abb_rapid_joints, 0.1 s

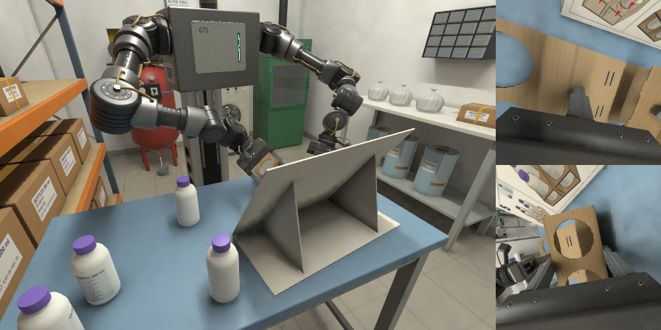R joints 65 27 -105 111 -18 -40 -24, 477 1 910, 42 58 -70, -13 -73 -67, 84. L joints 57 39 -78 95 -58 -13 -55, 507 165 866, 11 -44 -89, -16 -89 42, 0. Torso joints 838. Base. Camera 1018 -436 1294, -76 47 -45, 53 85 -1
T_ROB_R: MoveAbsJ [65.0,27.2,-104.7,111.4,-18.2,-40.1,-23.9], vmax, fine, tool0;
T_ROB_R: g_MoveTo 84.0;
T_ROB_L: MoveAbsJ [56.6,38.5,-77.6,94.8,-57.7,-13.0,-54.7], vmax, fine, tool0;
T_ROB_L: g_MoveTo 0.0;
Set_torso [838.2];
Set_base [0.0,0.0,0.0];

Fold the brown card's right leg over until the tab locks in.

T_ROB_R: MoveAbsJ [69.8,20.4,-104.3,108.9,-34.6,-41.9,-10.2], vmax, fine, tool0;
T_ROB_R: g_MoveTo 78.2;
T_ROB_L: MoveAbsJ [55.9,37.9,-77.9,93.4,-56.7,-12.9,-55.7], vmax, fine, tool0;
T_ROB_L: g_MoveTo 0.2;
